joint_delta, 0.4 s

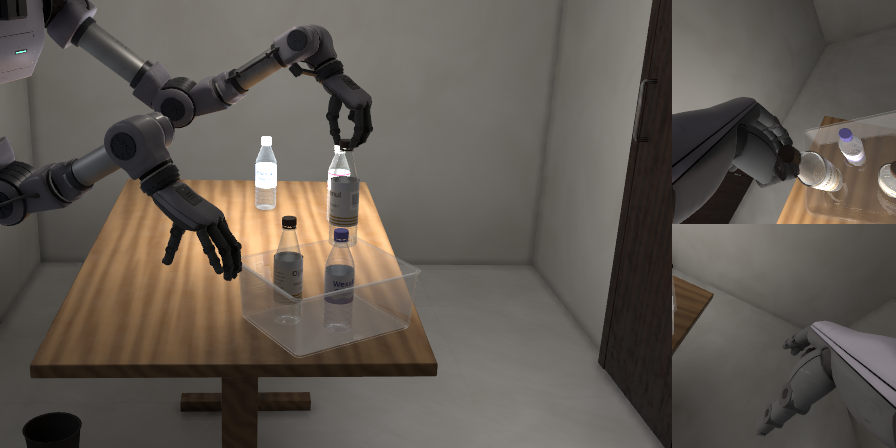R joints 23 -9 99 -9 -85 -1, 583 -217 298, 0 0 -100, 100 0 0, 96, tips 15 -12 123, 26 105 124, 5 106 125, -16 106 122, -40 102 103. L joints 46 12 78 21 -88 -15, 678 330 391, 1 -1 -100, -97 26 -1, 24, tips 15 -23 125, 22 -61 126, 5 -62 126, -12 -42 56, -28 -40 51. Torso joints 664. Base. Camera 1135 -1435 826, -25 91 -32, 96 27 4

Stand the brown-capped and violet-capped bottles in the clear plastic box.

R500500501500500500500 L485498490499524494485t501489498i500505499m500506498r500500500l500501500 B500500500
